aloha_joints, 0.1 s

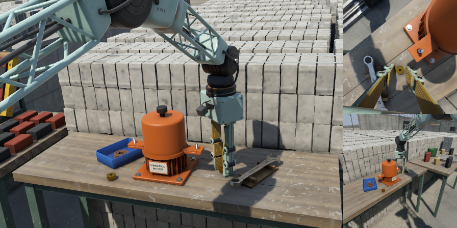R joints 14 68 54 0 58 32, 1042 -244 826, 0 0 -100, 71 71 0, 43. Torso joints 149. Camera -12 -505 1402, 87 35 -34, 35 -93 -7
[0.236, 1.189, 0.943, -0.001, 1.011, 0.552, 0.24, 0.149]

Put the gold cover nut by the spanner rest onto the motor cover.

[0.236, 1.189, 0.944, -0.001, 1.009, 0.551, 0.03, 0.149]
